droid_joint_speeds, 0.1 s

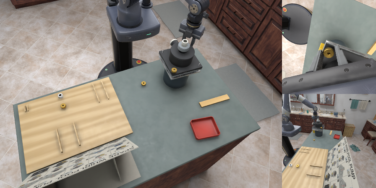R joints -28 29 92 0 59 -101, 436 197 1033, 0 0 -100, 78 63 0, 34. Torso joints 570. Base. Camera 1114 -317 1782, -51 21 -83, 33 94 3

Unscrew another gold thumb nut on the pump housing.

[-0.02, 0.01, -0.04, 0.00, 0.04, 2.27, 0.69, 0.000, 0.000, 0.000, 0.00]
